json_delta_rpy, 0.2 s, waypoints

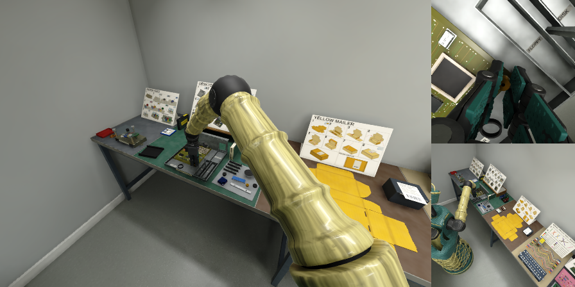R 912 -16 45, 0 1 -100, -98 22 0, 13. Base. Head -10 35. Camera 138 -15 728, 81 -14 -58, -17 -98 0

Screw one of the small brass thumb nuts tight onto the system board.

{"arm": {"position": {"x": -0.5, "y": 1.1, "z": -0.2}, "rotation": {"roll": -0.1, "pitch": 0.2, "yaw": 0.5}, "grip": 0.21}, "base": {"forward": -0.2, "left": 0.0, "turn_left": 0.0}, "head": {"pan": 0.1, "tilt": 0.0}}
